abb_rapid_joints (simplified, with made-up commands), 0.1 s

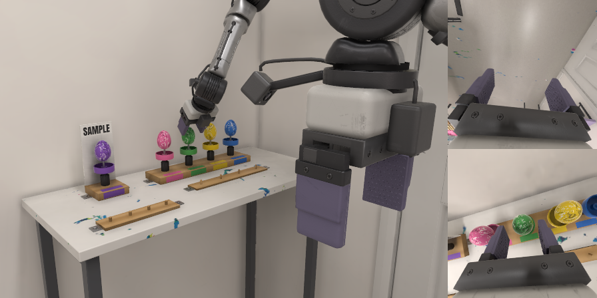R joints -25 81 -35 102 14 -62 -39, 217 -648 148, 10 -65 -75, -99 -15 0, 55. L joints 38 51 -58 115 -123 92 -18, 423 254 262, 1 -1 -100, -96 -29 -1, 94. Torso joints 634. Base. Camera 665 493 396, -43 -87 -25, -90 44 0
T_ROB_R: MoveAbsJ [-24.6,81.0,-34.9,101.9,13.7,-62.0,-38.7], v10, fine, tool0;
T_ROB_R: g_MoveTo 54.5;
T_ROB_L: MoveAbsJ [38.2,50.6,-58.4,115.3,-122.5,91.6,-17.8], v10, fine, tool0;
T_ROB_L: g_MoveTo 94.0;
Set_torso [633.8];
Set_base [0.0,0.0,0.0];

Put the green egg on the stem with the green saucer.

T_ROB_R: MoveAbsJ [-26.4,84.8,-35.1,112.9,13.8,-69.6,-33.5], v500, fine, tool0;
T_ROB_R: g_MoveTo 83.5;
Set_base [-0.1,0.1,0.0];
